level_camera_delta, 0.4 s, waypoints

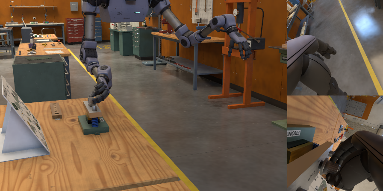R -255 436 1643, -62 41 -66, 73 2 -68, 23, tips 16 28 124, 22 66 125, 5 66 125, -12 43 56, -28 40 51. L 530 279 1995, 0 100 0, -49 0 87, 96, tips 15 12 123, 26 -105 124, 5 -106 125, -16 -106 122, -40 -102 103. Base. Camera 571, 0 25 97, 100 1 0

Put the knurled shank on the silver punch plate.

R500500500500500500502t500499500i500501500m500501500r500500500l500500500 L500500500 B500500500
